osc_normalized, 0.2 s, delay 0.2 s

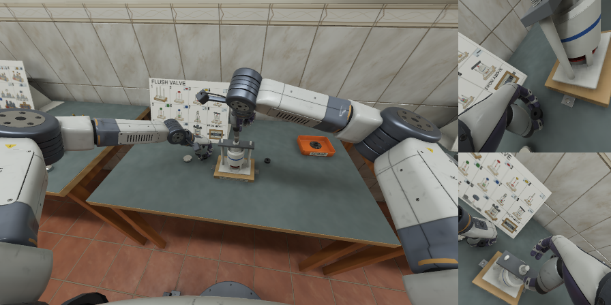R 571 0 206, 0 0 -100, 100 -5 0, 44, tips 15 17 125, 24 76 126, 6 76 126, -10 40 66, -21 39 59. L 631 149 15, 0 0 -100, -77 64 0, 21, tips 16 -28 124, 23 -64 125, 6 -65 125, -10 -43 56, -22 -42 51. Base. Head 3 45. Camera 131 5 542, 71 4 -70, 6 -100 0

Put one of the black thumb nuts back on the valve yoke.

[0.042, -0.112, -0.023, -0.003, -0.001, 0.188, 0.26, 0.001, 0.023, 0.000, 0.000, -0.017, 0.000, 0.000, -0.017, 0.000, 0.000, 0.000, 0.000, 0.000, 0.000, 0.000, -0.011, -0.013, 0.229, -0.002, 0.000, 0.161, 0.87, 0.000, 0.000, 0.000, 0.000, 0.000, 0.000, 0.000, 0.000, 0.000, 0.000, 0.000, 0.000, 0.000, 0.000, 0.000, 0.000, 0.000, 0.000, 0.000, 0.000]
